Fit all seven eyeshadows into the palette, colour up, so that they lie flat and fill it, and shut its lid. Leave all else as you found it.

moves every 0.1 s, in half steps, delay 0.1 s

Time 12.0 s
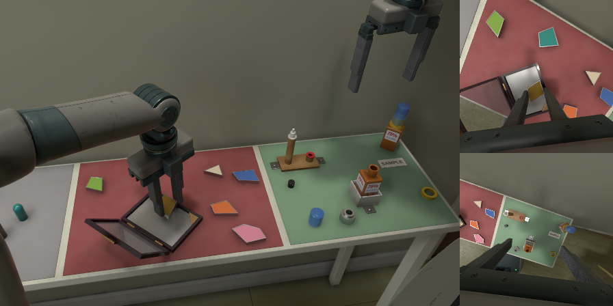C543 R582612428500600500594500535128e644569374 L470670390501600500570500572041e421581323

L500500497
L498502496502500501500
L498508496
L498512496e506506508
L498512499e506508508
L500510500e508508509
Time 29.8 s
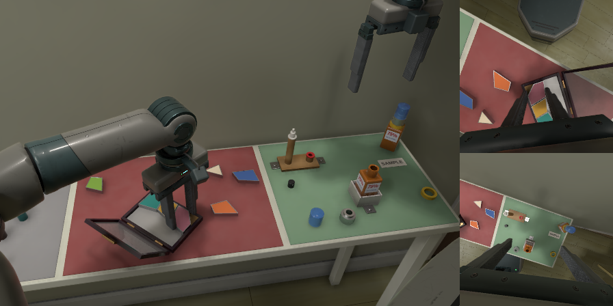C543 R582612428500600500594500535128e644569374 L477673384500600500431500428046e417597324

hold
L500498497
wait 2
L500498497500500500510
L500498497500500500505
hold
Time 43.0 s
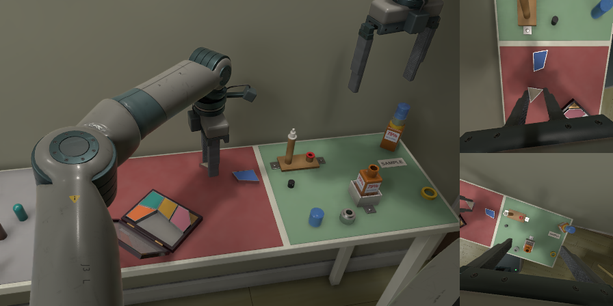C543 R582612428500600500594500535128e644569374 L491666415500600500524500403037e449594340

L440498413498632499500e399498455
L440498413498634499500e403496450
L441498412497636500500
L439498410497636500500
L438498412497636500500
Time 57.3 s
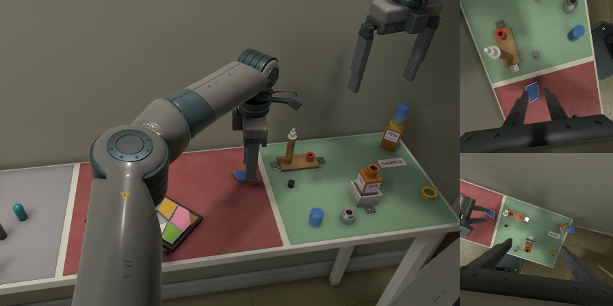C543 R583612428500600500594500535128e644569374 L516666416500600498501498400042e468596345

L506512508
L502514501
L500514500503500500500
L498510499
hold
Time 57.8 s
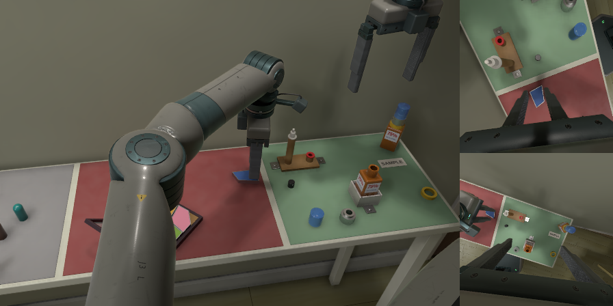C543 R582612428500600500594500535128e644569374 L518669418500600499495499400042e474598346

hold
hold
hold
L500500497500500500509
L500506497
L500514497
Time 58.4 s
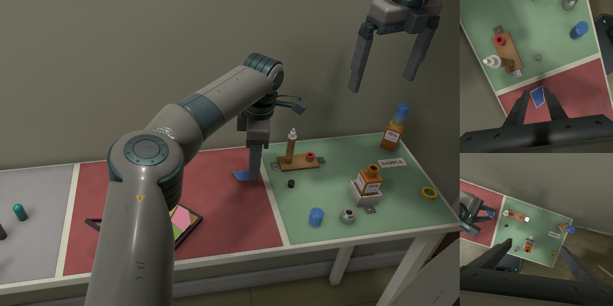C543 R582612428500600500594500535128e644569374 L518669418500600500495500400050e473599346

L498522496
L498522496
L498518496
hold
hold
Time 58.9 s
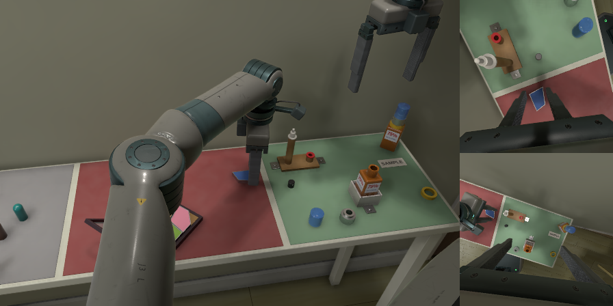C543 R582612428500600500594500535128e644569374 L518673418500600499495499400051e473601346

hold
hold
L500498497500500500482
hold
hold
hold
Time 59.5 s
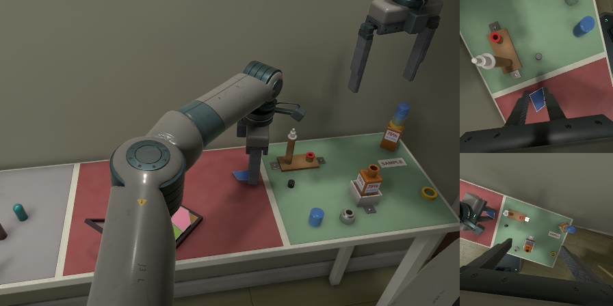C543 R582612428500600500594500535128e644569374 L518674418500600499495499400037e473602346

L498490496
L498476496
L494460495
L489448491501498498500e490466497
L468452479500492500500
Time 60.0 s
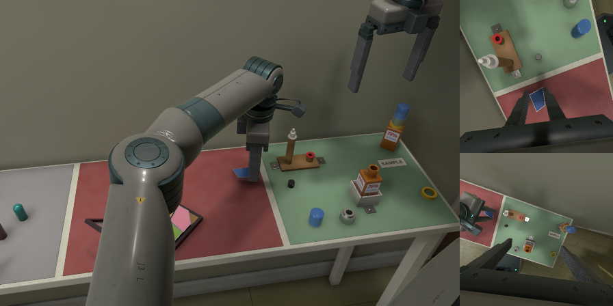C543 R582612428500600500594500535128e644569374 L518671418500600499495499400037e473601346

L440466460500486500500
L406482437500476500500
L379494420500470500500
L361496407498466499500e331486447
L354498404498464499500e332484433
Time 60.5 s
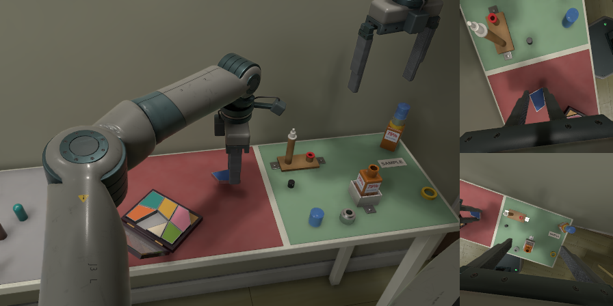C543 R582612428500600500594500535128e643569374 L503666409500600501508501400037e454594342

L352498402498462499500
L352498402497462500500
L363498409497464500500
L381498421497470500500e394494424
L409498440497478500500
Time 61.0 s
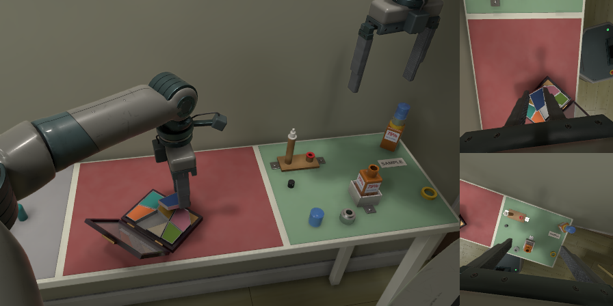C543 R582612428500600500594500535128e644569374 L475665391500600500532500405037e422592327

L444498461499486502500
L473502480500492500500
L489508491
L495514496
L497516497500500500500
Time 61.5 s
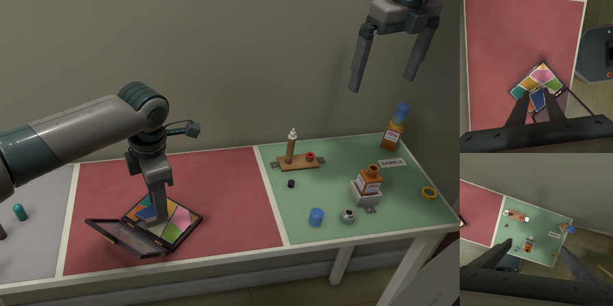C543 R583612428500600500594500535128e644569374 L466666385500600500540500409037e412591319

L500514497
L500508497
hold
hold
hold
L500500497
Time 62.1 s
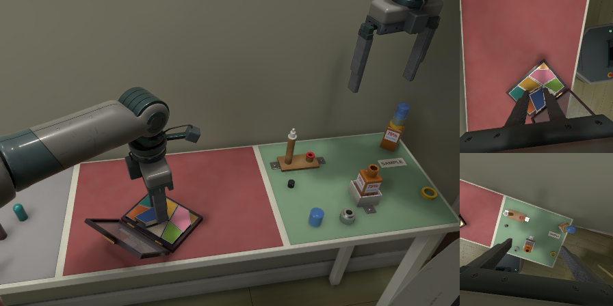C543 R582612428500600500594500535128e644569374 L465669385500600500540500409037e412592319

L500504497
L500510497
L500516497
L498516496
L498512496
L498506499
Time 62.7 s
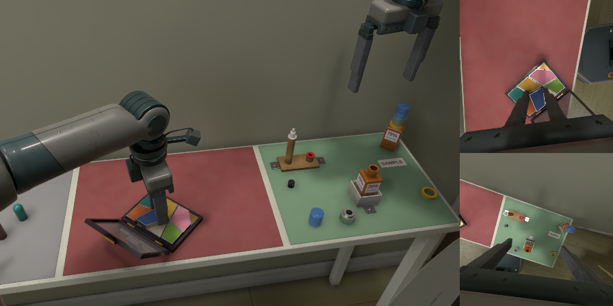C543 R582612428500600500594500535128e644569374 L466671385500600500540500408037e412594319

L498502499
hold
hold
hold
L500498497500500500510
L500498497500500500505
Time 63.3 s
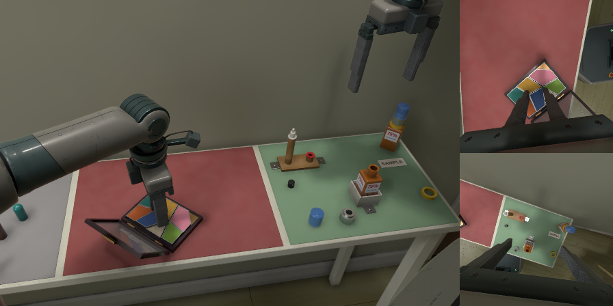C543 R582612428500600500594500535128e644569374 L465672385500600500540500409037e412595319

hold
hold
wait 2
L500486497
L497470495500498500500
L488430480500490500500
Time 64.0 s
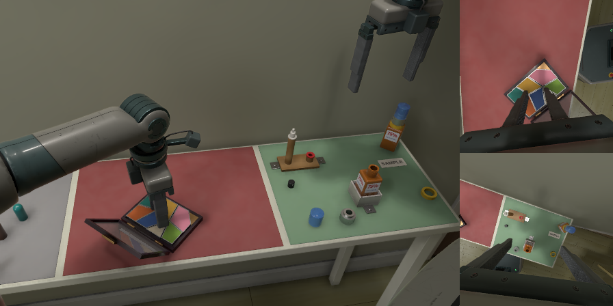C543 R582612428500600500594500535128e644569374 L465672385500600500540500409042e412594319

L474396460500480500500e472438461
L454376427501464498500
L434380398500450500500
L422412375500440500500
L416448367500436500500
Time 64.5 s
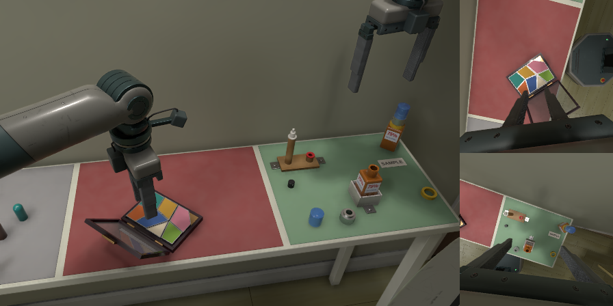C543 R582612428500600500594500535128e644569374 L460654376500600501554500416042e405583310

L424478379498440499500e426486389
L437498401498450499500
L460526433497466500500
L478550461
L491560482
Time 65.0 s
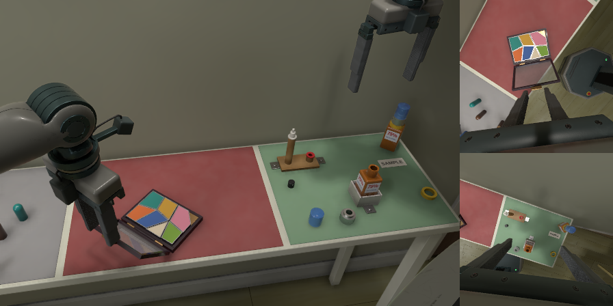C543 R582612427500600500594500535128e644569374 L446648354500600501581500442042e390580289

L496554492
L498536496
hold
hold
hold
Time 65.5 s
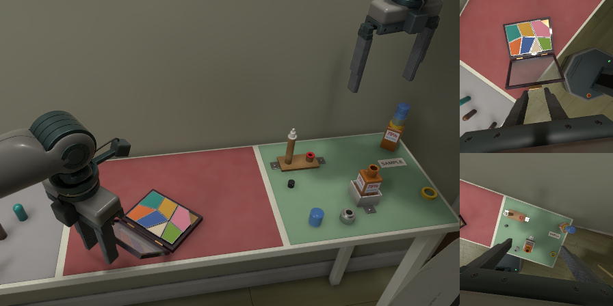C543 R582612428500600500594500535128e644569374 L445658352500600500583500445042e389585288

hold
L503498503500500500537
L506496508
L516486521
L525474536
L534462552e537476552
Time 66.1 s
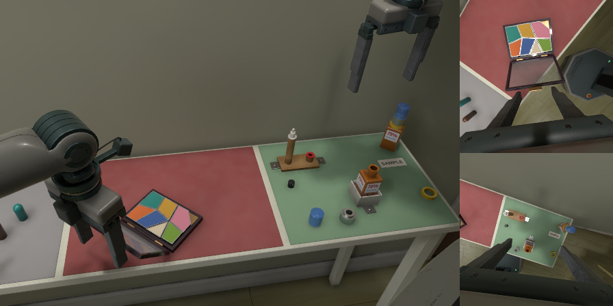C543 R582612428500600500594500535128e644569374 L445657354500600500583500445079e390585290

L543456564501500498500e548474564
L551464576e556478573
L556474583e561486577
L558484583e565494581
L557496582e567502579
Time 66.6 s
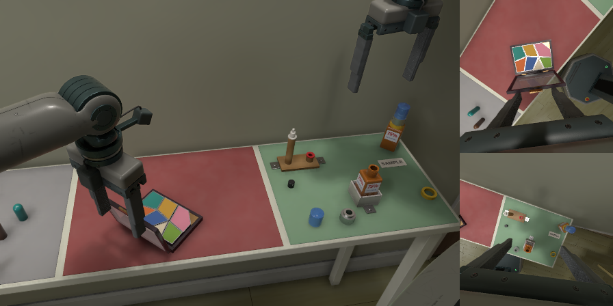C543 R582612428500600500594500535128e644569374 L454650366500600499583500445079e399580301

L555512580e566510576
L554528579
L551544574
L546556567
L538570558
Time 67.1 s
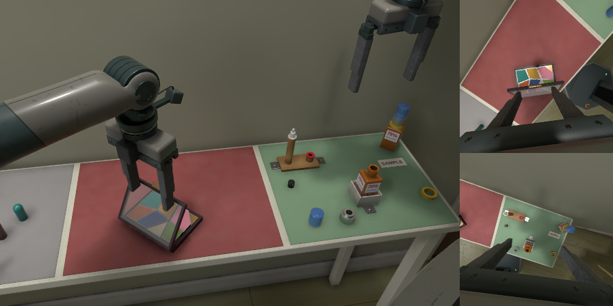C543 R582612428500600500594500535128e644569374 L465653383500600499583499445079e412582316

L533576548
L523572535
L518562523
L508548512e516526516
L505536504
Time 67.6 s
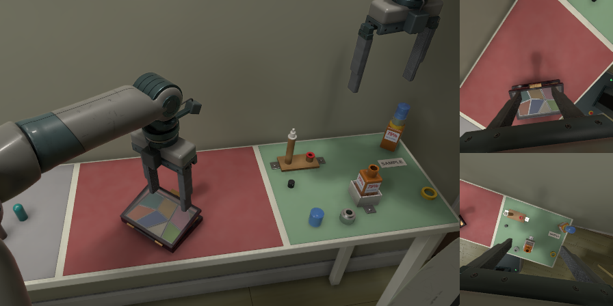C543 R582612428500600500594500535128e644569374 L471667392500600499583499445079e419591325

L502522501
L500516500
hold
hold
L500504500
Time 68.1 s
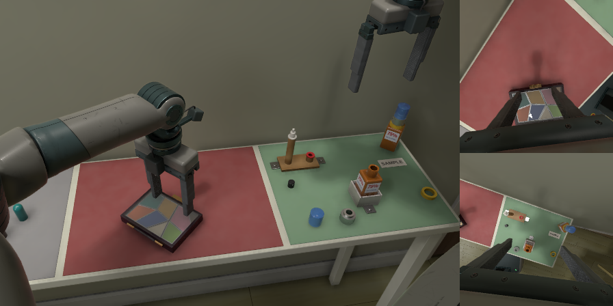C543 R582612427500600500594500535128e644569374 L472671393500600500583500445079e420592326

L500494500
L500468500
L500434500
L498396496
L499376494e508434491
L498376496
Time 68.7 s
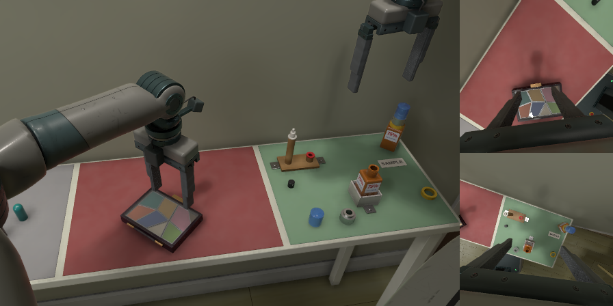C543 R582613428500600500594500535128e644569374 L472664394500600500583500445079e421589325

L500390497
L500418497
L500448497
L498474496
hold
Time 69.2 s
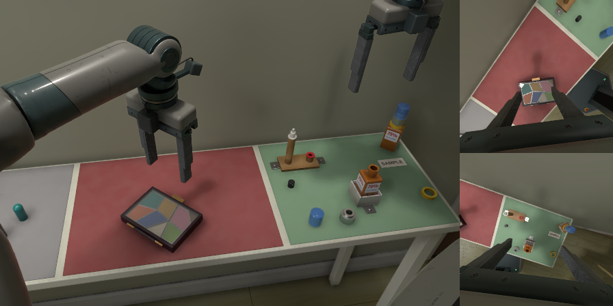C543 R583612428500600500594500535128e644569374 L472644393500600500583500445079e422578323

hold
hold
hold
hold
hold
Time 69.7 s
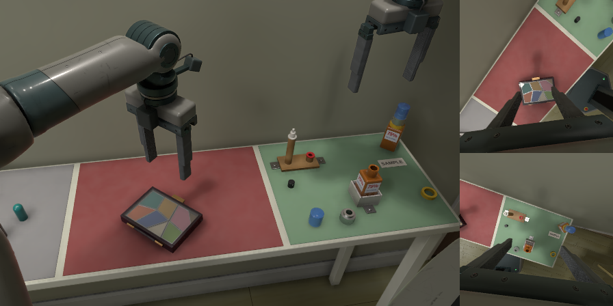C543 R582612428500600500594500535128e644569374 L472643393500600500583500445079e422577323

hold
hold
hold
hold
hold
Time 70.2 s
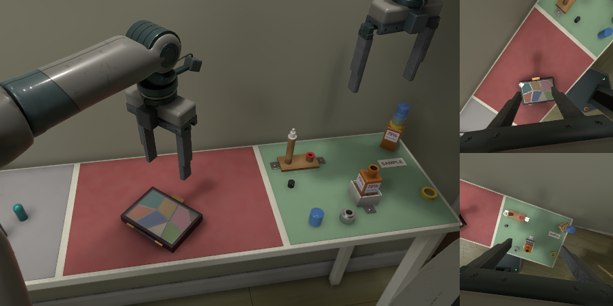C543 R582612428500600500594500535128e644569374 L472643393500600500583500445079e422577323

done
